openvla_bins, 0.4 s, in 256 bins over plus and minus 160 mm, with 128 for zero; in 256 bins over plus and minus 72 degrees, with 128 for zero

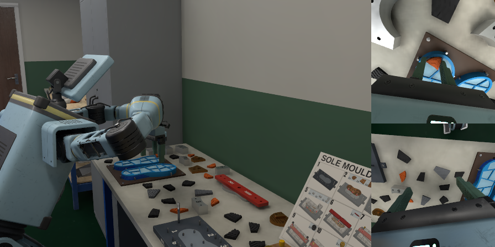R -129 126 1384, 1 98 21, -66 -15 74, 110. L -146 154 1861, 1 98 21, 64 15 -76, 34. Base. Camera 584, -1 -98 -21

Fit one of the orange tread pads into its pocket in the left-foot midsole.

128 128 128 128 128 128 255 128 131 128 128 128 128 102 128 128 128
